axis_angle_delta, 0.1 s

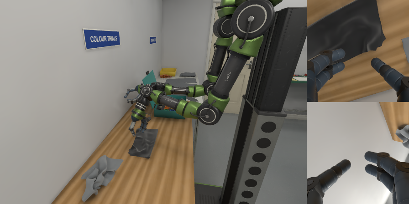R 658 -57 1108, 66 67 -34, -73 46 -50, 22, tips 0 -20 146, 12 19 147, -12 19 146. L 539 123 977, 7 -1 -100, 50 86 2, 41, tips 0 30 146, 12 -29 147, -12 -28 146. Base. Camera 290 879 1494, 19 -90 -38, -98 -20 0

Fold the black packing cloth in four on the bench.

right position: -0.5 -3.5 0.1; rotation: -0.14 0.12 -0.98 12.2; gripper: 2.2; thumb: 0.0 0.0 0.0; index: 0.0 0.0 0.0; middle: 0.0 0.0 0.1
left position: 0.0 0.0 0.0; index: 0.0 0.1 0.0; middle: 0.0 0.0 0.0
base: 0.0 0.0 0.0
